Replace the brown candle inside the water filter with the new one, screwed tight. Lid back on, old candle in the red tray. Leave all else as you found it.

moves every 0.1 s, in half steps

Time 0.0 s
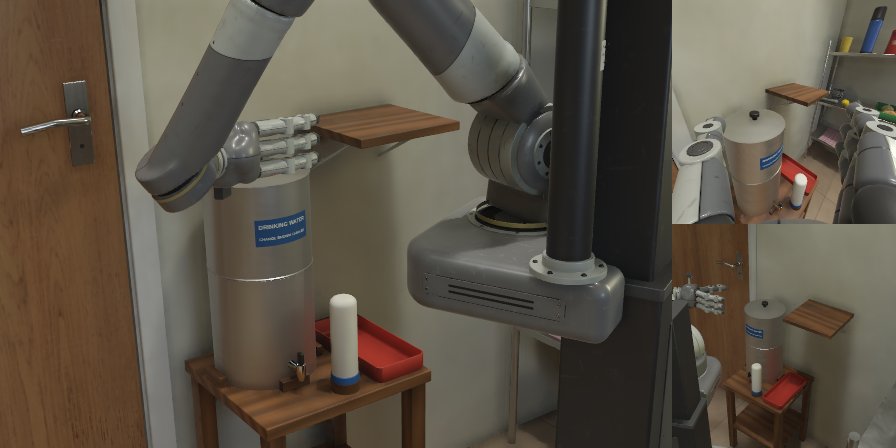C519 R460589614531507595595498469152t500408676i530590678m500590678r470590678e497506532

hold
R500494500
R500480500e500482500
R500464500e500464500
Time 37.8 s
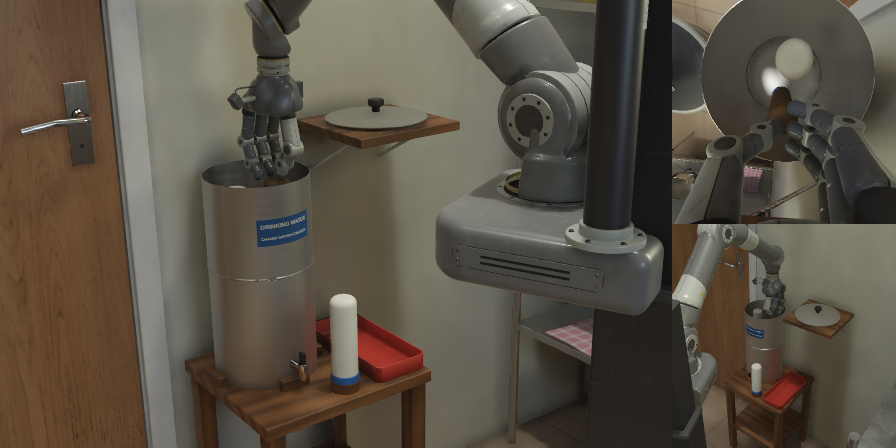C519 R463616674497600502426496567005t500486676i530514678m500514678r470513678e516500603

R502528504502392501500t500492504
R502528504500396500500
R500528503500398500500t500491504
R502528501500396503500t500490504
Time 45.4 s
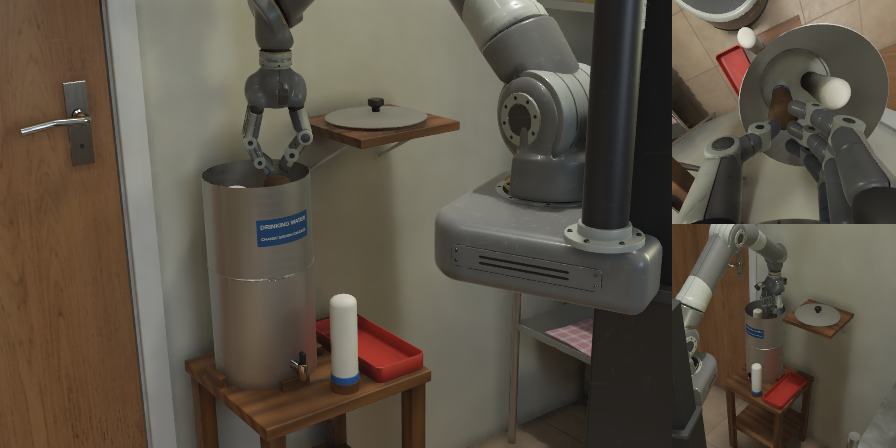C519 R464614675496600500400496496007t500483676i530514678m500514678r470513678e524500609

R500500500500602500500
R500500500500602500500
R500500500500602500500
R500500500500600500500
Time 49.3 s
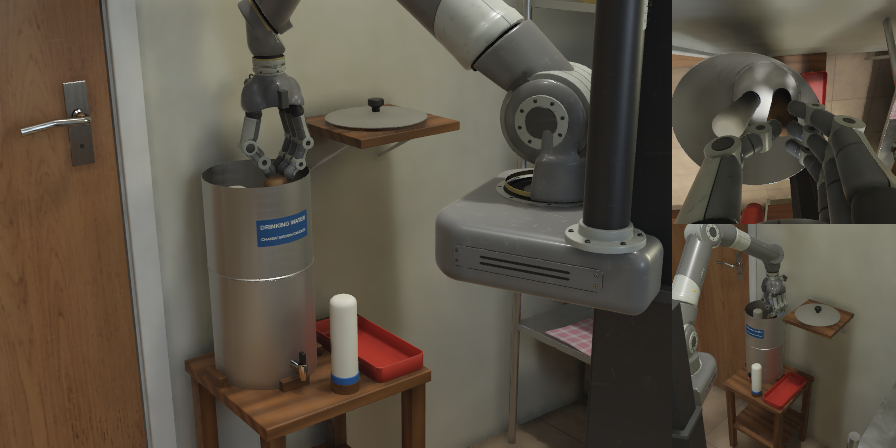C519 R464616675502600503585497553005t500485675i530514678m500513678r470513678e502505593

R507528501499392494500
R509530502499392494500t500497503
R509530502501392496500
R509530502503392497500
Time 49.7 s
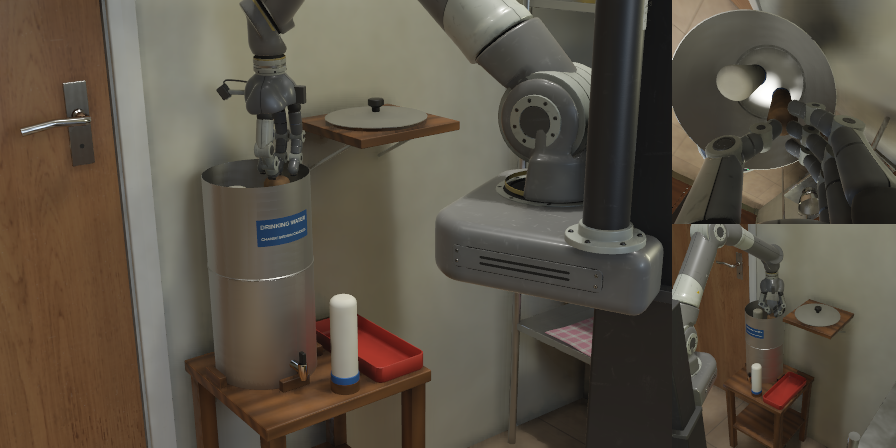C519 R463616675500600504519497598004t500485675i530514678m500513678r470513678e509502598

R507530504501392498500
R508530506501392498500t500496503
R508530506501392498500
R506530505503394500500t500495503
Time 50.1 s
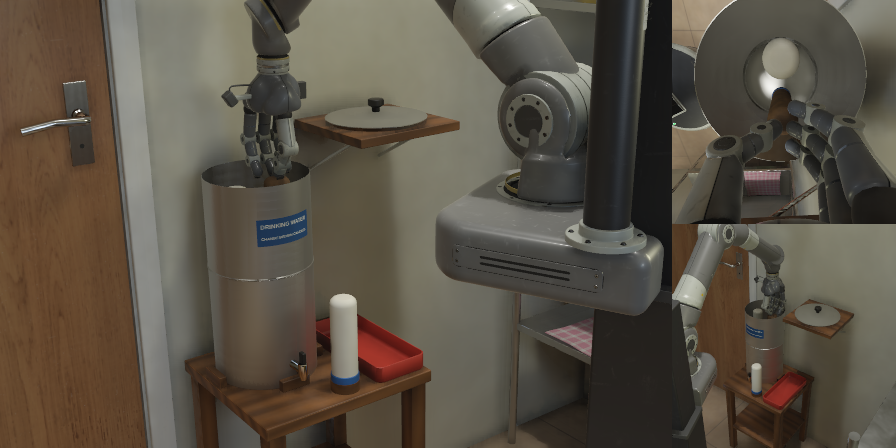C519 R463616674497600503450496586004t500486675i530514678m500513679r470513678e516500603

R505530507503396500500m500500499
R505530507503398500500
R503530505502396501500t500493504
R502530504500396500500m500501500
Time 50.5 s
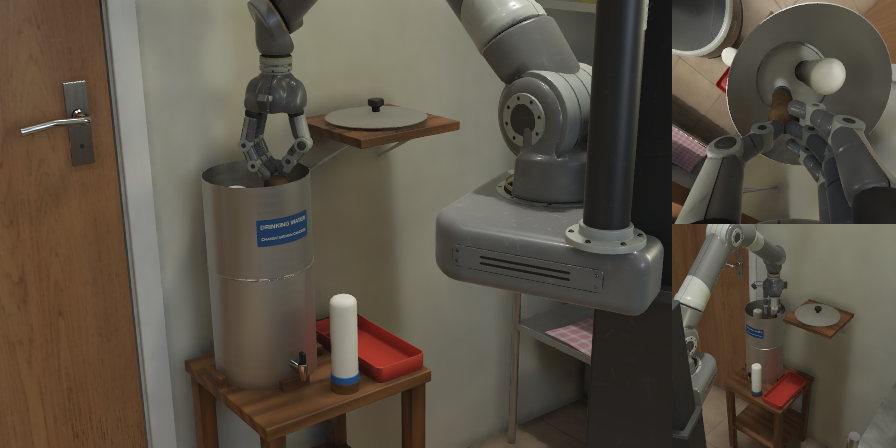C519 R464616674496600501401496515002t500488675i530514678m500513678r470513678e522500608

R500528503500396500500t500491504
R499528502499398502500t500489505
R499528502499398502500
R500528500499410502500t500488505
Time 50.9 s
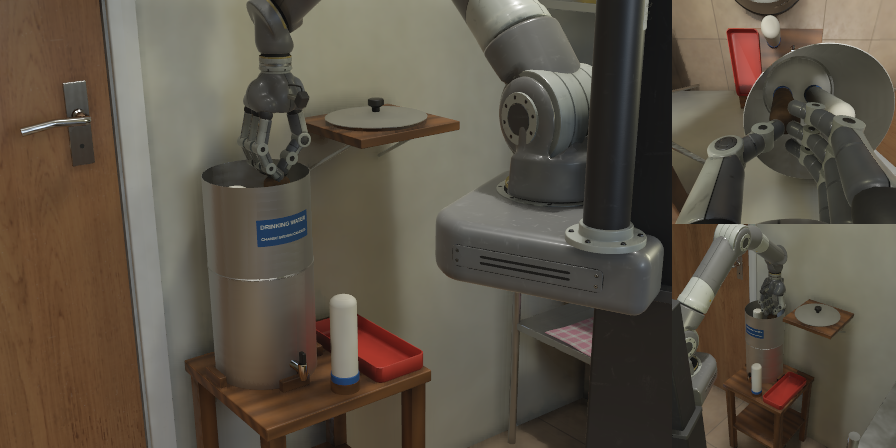C519 R464616675497600498419497441002t500488675i530514678m500513678r470513678e527502613

R500528500499430502500t500487505
R498516499497456500500t500486505m500500501
R498498499497480500500
R500486497496508502500t500491503
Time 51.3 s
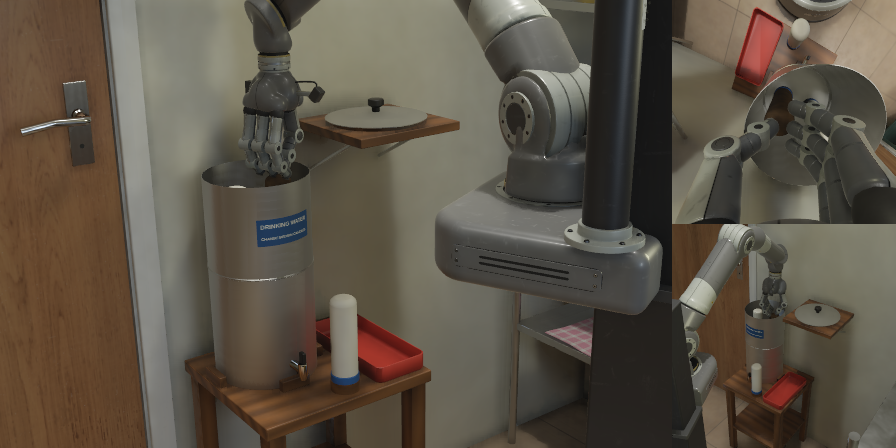C519 R464615675498600497445497417012t500478678i530514678m500514678r470513678e529503615

R500482497499532502500t500497501
R500478500500558500500t500506498
R500474500500582500500t500508497
R500474500499594502500t500508497
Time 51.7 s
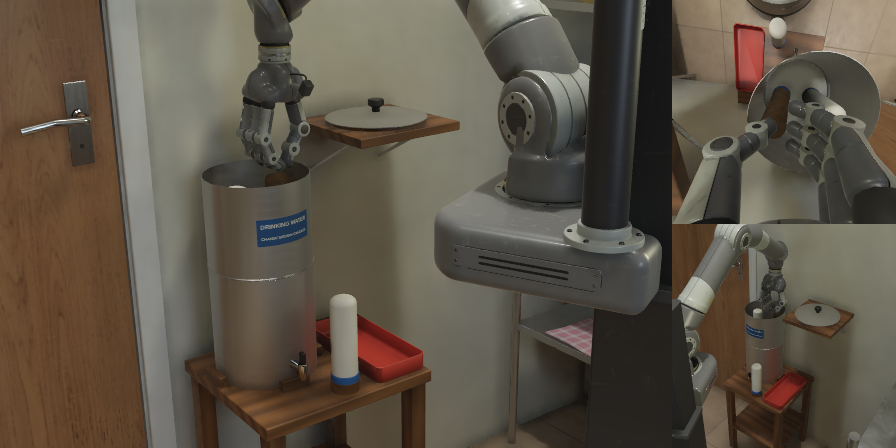C519 R464611675497600498415496447011t500479678i530514678m500513678r470513678e528500611

R500480500500598500500
R499490502501598498500
R496496499504596498500
R495500496508592494500
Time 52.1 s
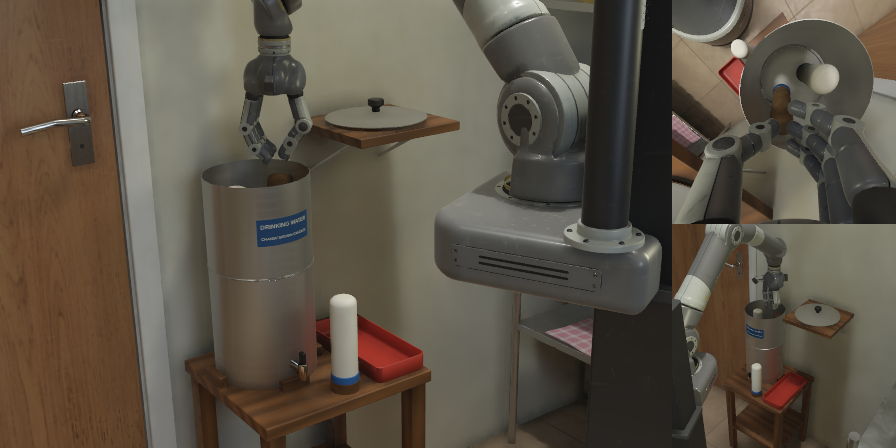C519 R464608675497600502402496519007t500483676i530514678m500513678r470513678e524497605

R489506494513584487500
R482510493516578480500
R478514492522576474500
R475516493525576466500
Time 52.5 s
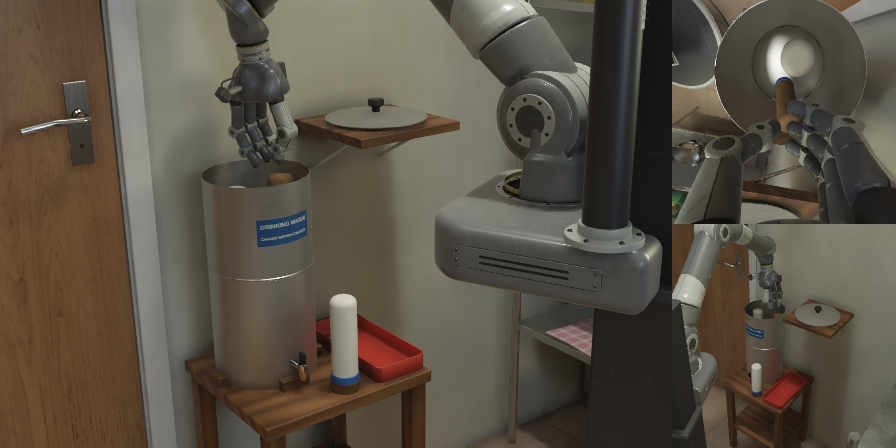C519 R461609674514598511432502573006t500484676i530514678m500513678r470513678e510501598

R476514491524566468500
R481512492519548474500
R491506495511528483500
hold
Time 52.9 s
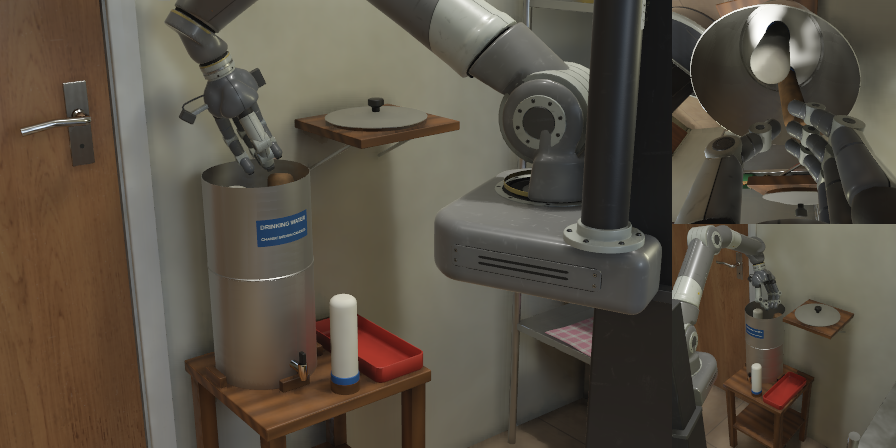C519 R458611672537592514465500594006t500484676i530514678m500513678r470513678e495514595

R500502500
hold
Rt500498500i500503500m500503500r500503500
Rt500487500i500507499m500506499r500507499
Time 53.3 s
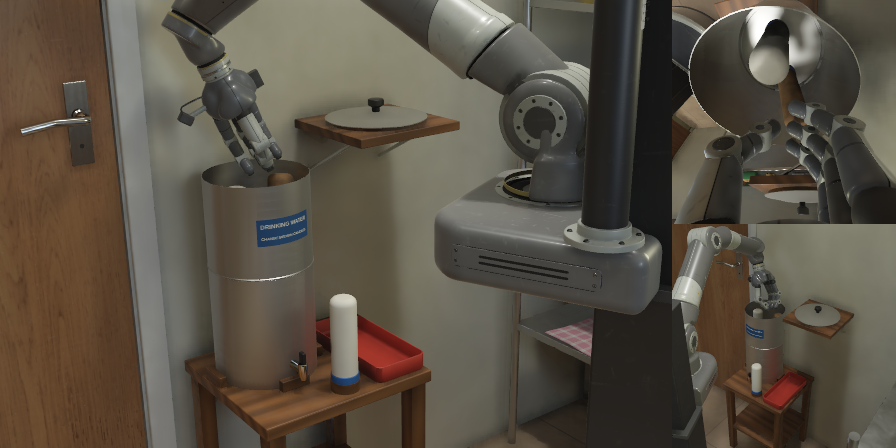C519 R458612672538591514465500594008t500483676i530515678m500514678r470514678e495514595

Rm500506499
Rt500487500i500508500m500507499r500508500
Rt500485500i500510501m500508500r500510501
Rt500485500m500509501
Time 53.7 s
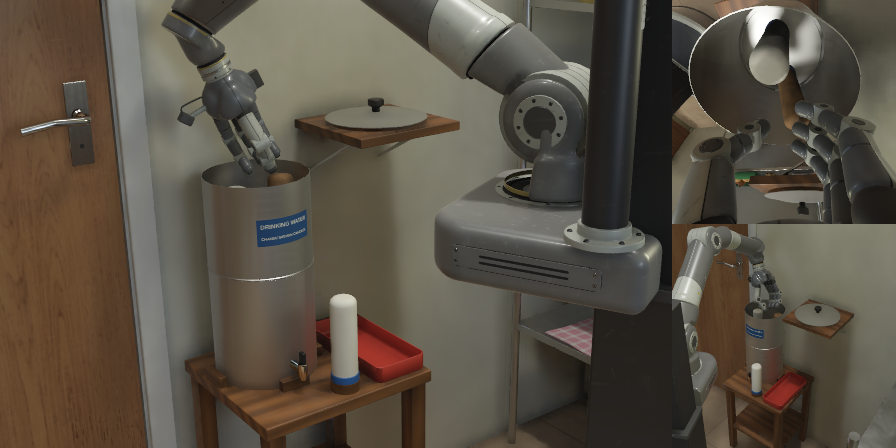C519 R458612672538591514465500594032t500467676i530525678m500523677r470524678e495514595

Rm500510501
Rm500510500r500503500
Rm500510500
Rm500510500
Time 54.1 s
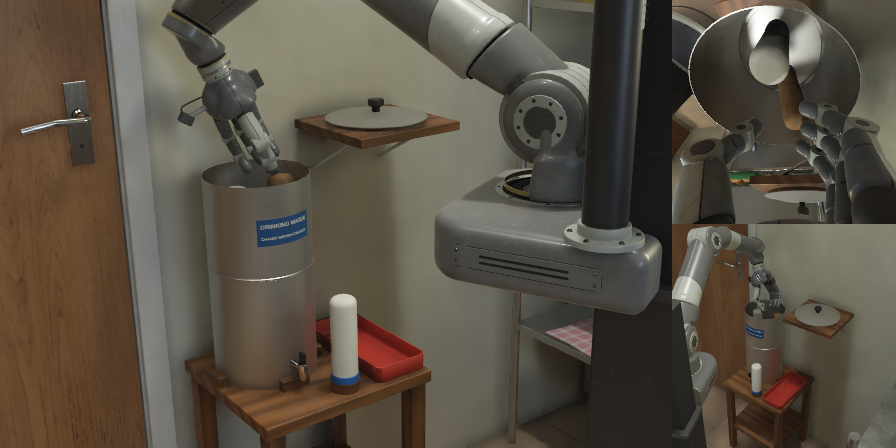C519 R458612672538591514465500594053t500458676i530528678m500534678r470528678e495514595

Rm500508500
hold
hold
Rt500501500i500503500m500499500r500504500
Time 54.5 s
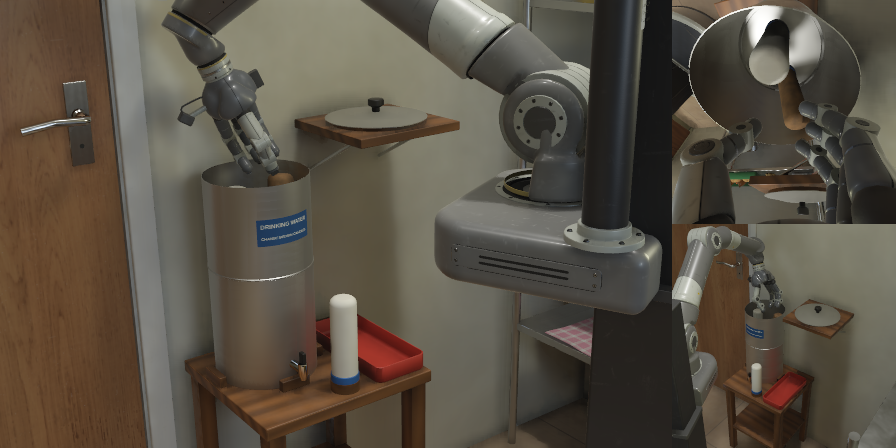C519 R458612672538591514465500594059t500458676i530528678m500540678r470529678e495514595

Ri500505500r500513502
Ri500504500r500515502
Rr500515502
Rr500515501
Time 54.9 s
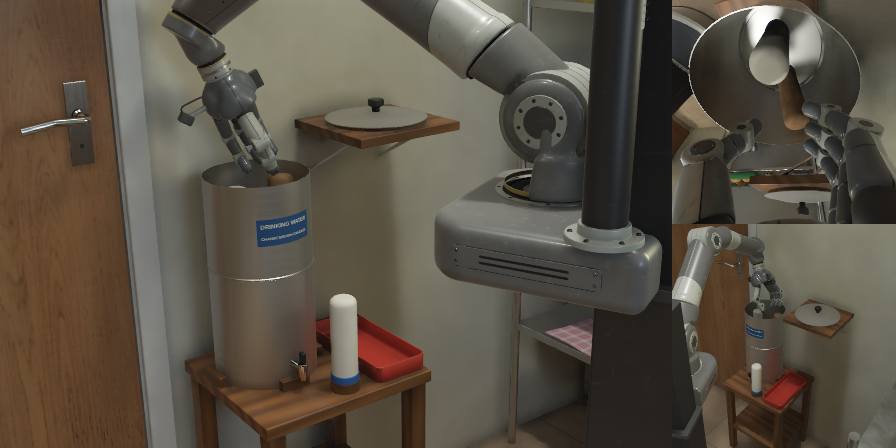C519 R458612672538591514465500594057t500458676i530532678m500539678r470544680e495514595

Rr500515500
Rr500515500
Rr500515499
Rr500515499
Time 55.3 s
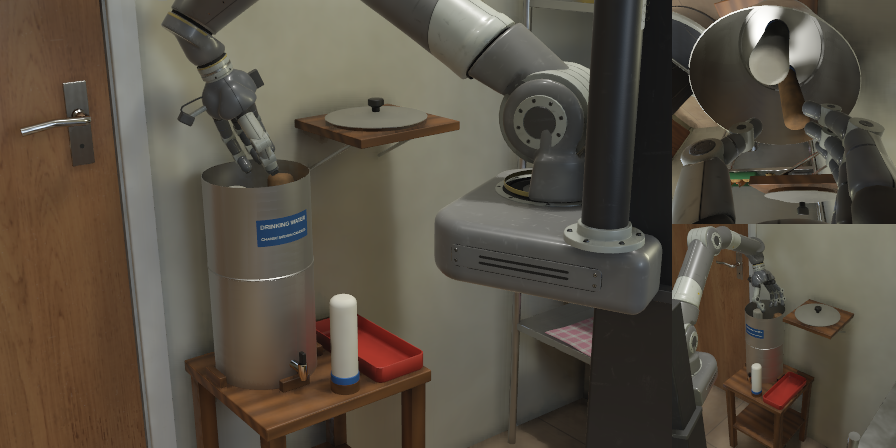C519 R458612672538591514465500594057t500458676i530532678m500539678r470562680e495514595

Rr500513499
Rr500510499
Rr500508499
Rr500506500
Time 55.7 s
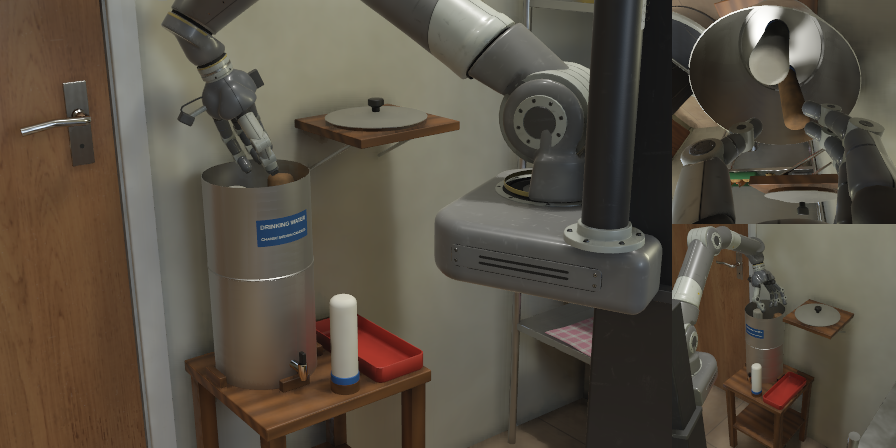C519 R458612672538591514465500594057t500458676i530532678m500539678r470575679e495514595

R502500501500498500500r500505500
R503502505497488500500r500505500
R505502509494474501500r500505500
R508502512494462501500r500505500
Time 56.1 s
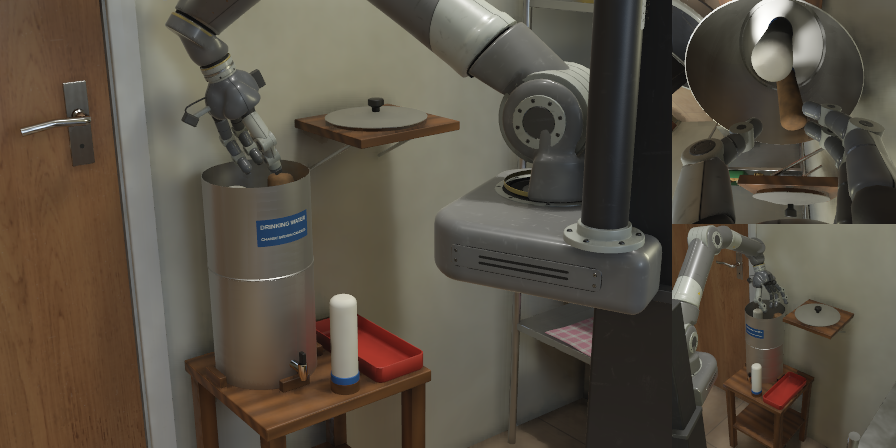C519 R458612674536592517452502588057t500458676i530532678m500539678r470581679e496513595

R511504514493454502500r500505499
R511504514493452502500r500504499
R511504514493454502500
R508502512493464502500
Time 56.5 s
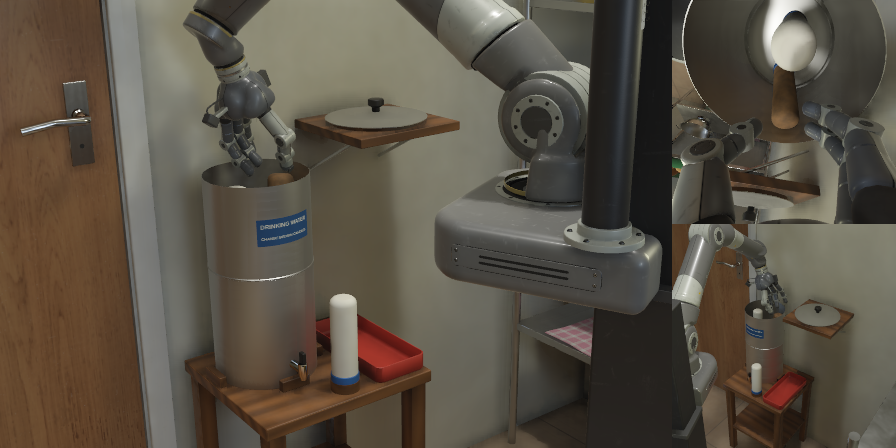C519 R461613677528593523425506566057t500459676i530532678m500539678r470586678e502507595

R506502508496476502500r500501500
R503502505499486502500
hold
hold
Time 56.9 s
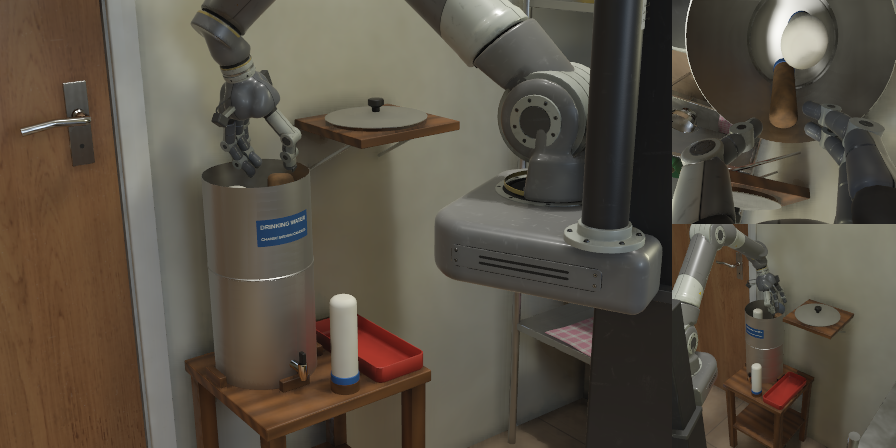C519 R461613678525594524419506558057t500459676i530532678m500539678r470587678e504505596

R503510503
R506520505
R508524506
R506524508
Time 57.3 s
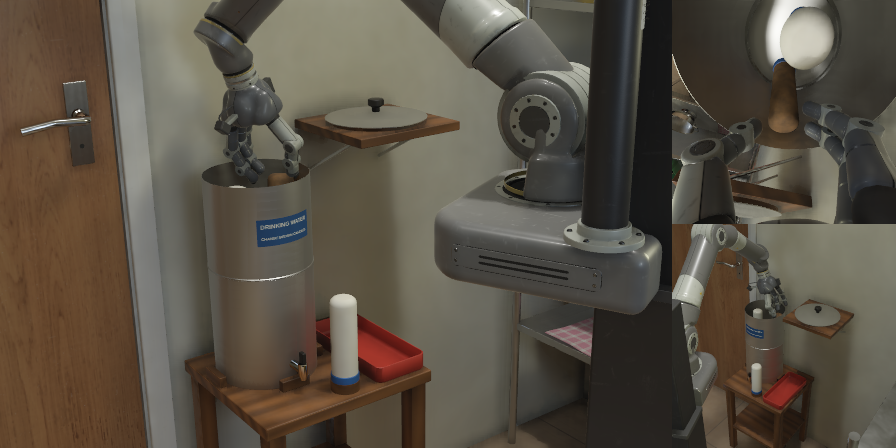C519 R462618679525594524419506559057t500459676i530532678m500539678r470587678e504506597

R506524505
R506522505
R506520505
R505518504
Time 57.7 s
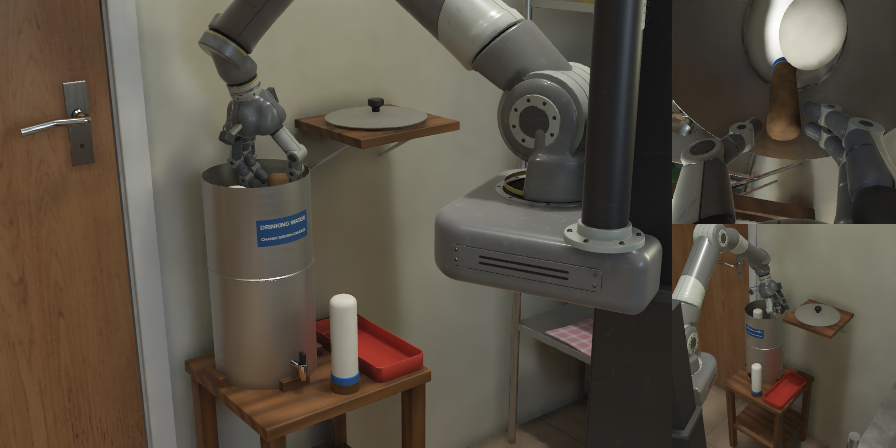C519 R464623680525594524419506559057t500459676i530532678m500539678r470587678e503508599

R505516504
R503512503500500500500
R503510503
R502508501
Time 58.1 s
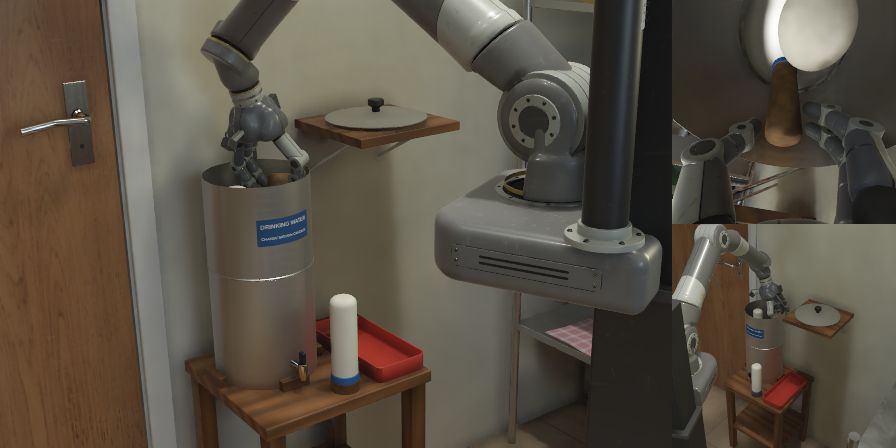C519 R464625681525594524419507559057t500459676i530532678m500539678r470587678e502510600

R502504501
hold
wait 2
Rt500514501m500493502
Rt500523495m500486497
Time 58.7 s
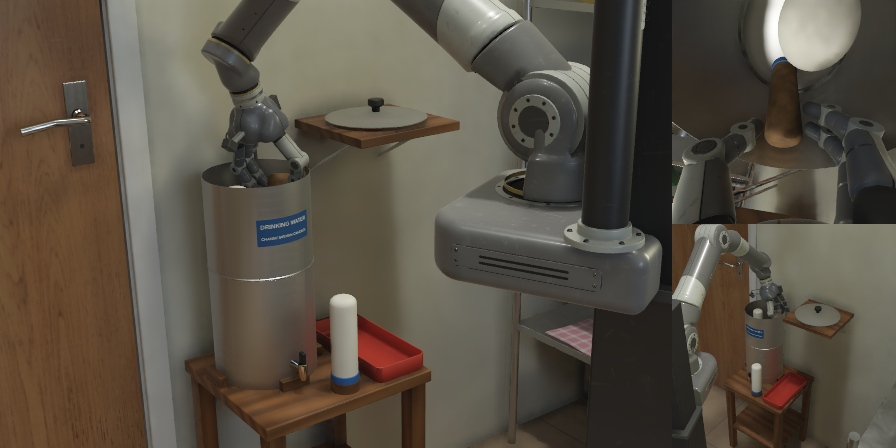C519 R464626681525594524419506559055t500460677i530532678m500538678r470587678e502510600

Rt500523495m500486497
Rt500525492m500486497
Rt500525490m500485497
Rt500526488
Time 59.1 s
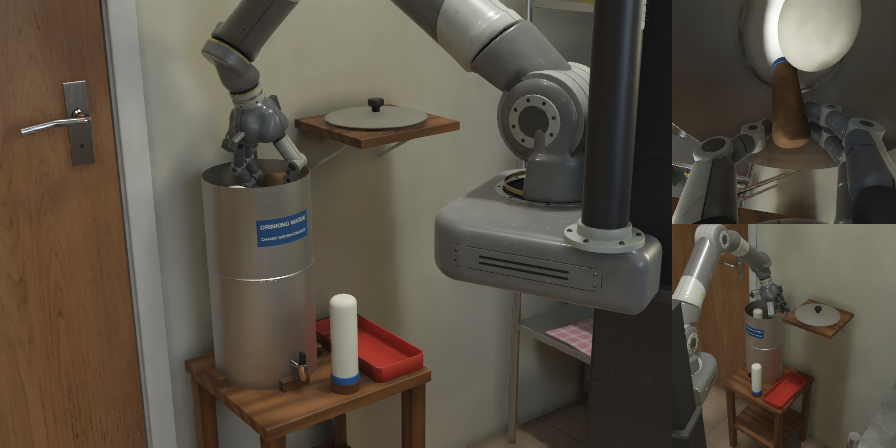C519 R464626681525594524419506559042t500476674i530533678m500541679r470587678e502510600

Rt500525488
Rt500524488i500498499
Ri500496499
hold
hold
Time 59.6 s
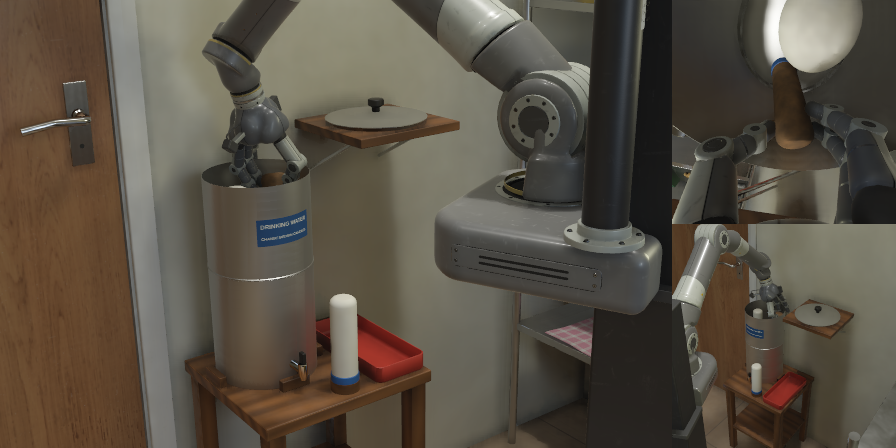C519 R464626681525594524419506559041t500479673i530535678m500544679r470587678e502510600

R498490499
R500482497
R499474494
R499468492
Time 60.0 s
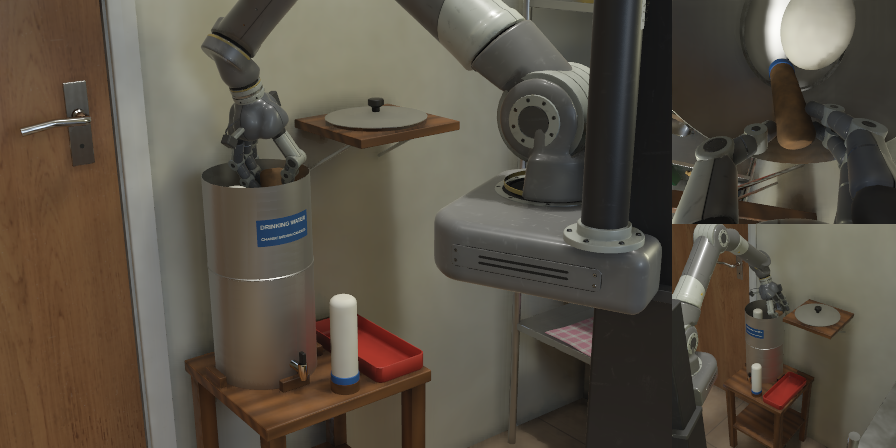C519 R464623680525594525419506559042t500481672i530536679m500546680r470587678e503508599

R496464492
R495460493
R495460493
R496466492
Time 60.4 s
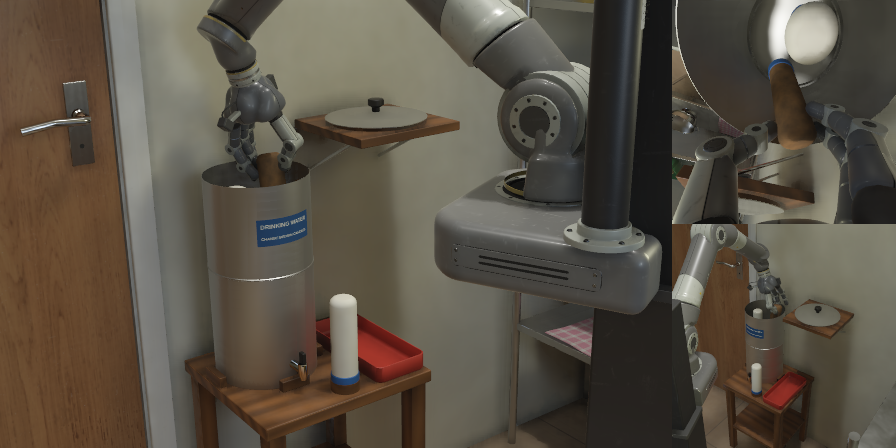C519 R463615679525594524419506559041t500482671i530537679m500546680r470587678e505505596

R498474493
R498482496
R498490499
R500496500
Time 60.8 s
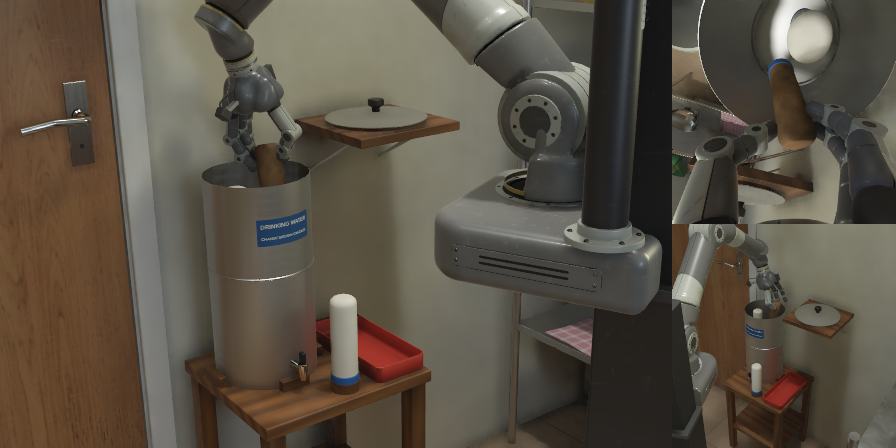C519 R463611678525594524419506559041t500482671i530537679m500546680r470587678e505503595

hold
hold
Ri500489500r500495501
Ri500489499r500485504
Rr500485504
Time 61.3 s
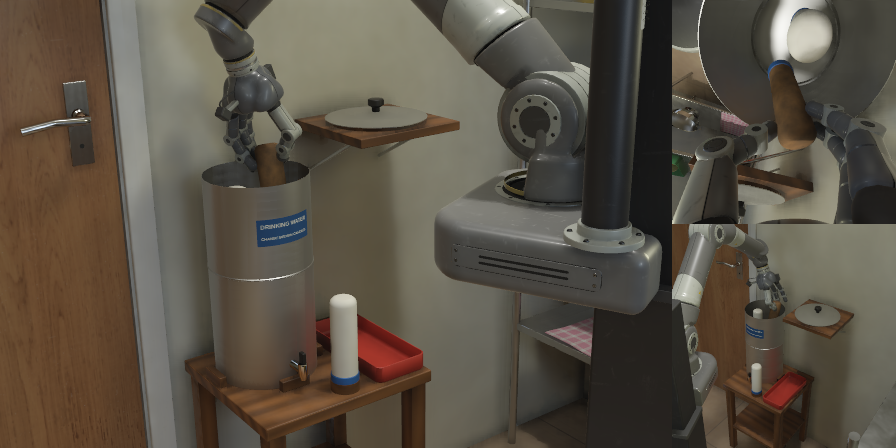C519 R463611678525594524419506559041t500481671i530536680m500546680r470582679e505503595

Rr500484503
Rr500484503
Rr500484502
Rr500484501
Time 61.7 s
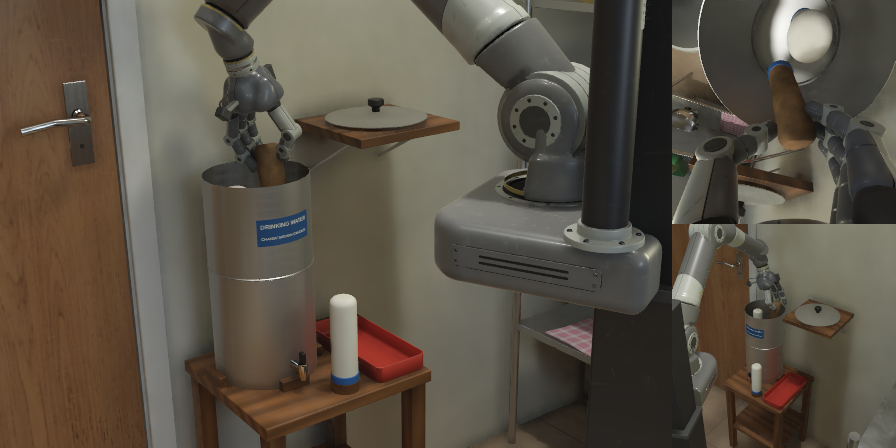C519 R463611678525594524419506559041t500481671i530536680m500546680r470565683e505503595

Rr500484501
hold
hold
Rt500492504i500496498m500498498r500512497
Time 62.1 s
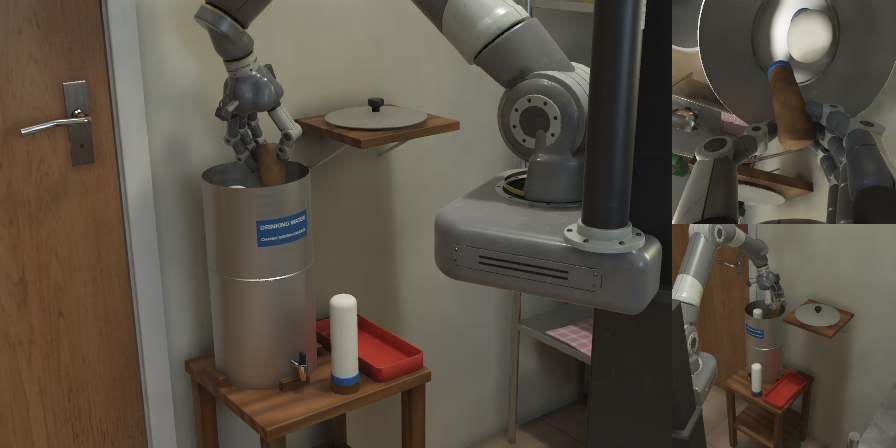C519 R463611678525594524419506559041t500481671i530536680m500546680r470548684e505503595

Rt500491504r500524493
Rr500522494
Rt500496502i500498499r500510496
Rr500499499
